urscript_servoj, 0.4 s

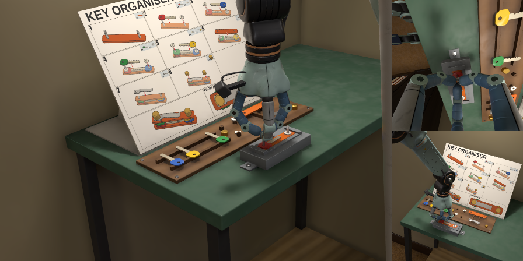R joints 27 31 108 5 34 8, 413 -220 50, 1 -1 -100, 77 -64 1, 8, tips 0 -12 133, 10 6 133, -11 6 133. Torso joints 292. Base. Camera -171 484 495, 67 -61 -43, -70 -71 -6
servoj([0.4741, 0.5430, 1.8897, 0.0935, 0.5963, 0.1451])
rq_move(241)
set_thumb([0.000, -0.012, 0.133])
set_index([0.010, 0.006, 0.133])
set_middle([-0.011, 0.006, 0.133])
set_torso([0.292])
set_base([0.000, 0.000, 0.0000])

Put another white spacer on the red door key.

servoj([0.4748, 0.5594, 1.8897, 0.0959, 0.5805, 0.1425])
rq_move(255)
set_thumb([0.000, -0.010, 0.131])
set_index([0.006, 0.004, 0.130])
set_middle([-0.007, 0.004, 0.130])
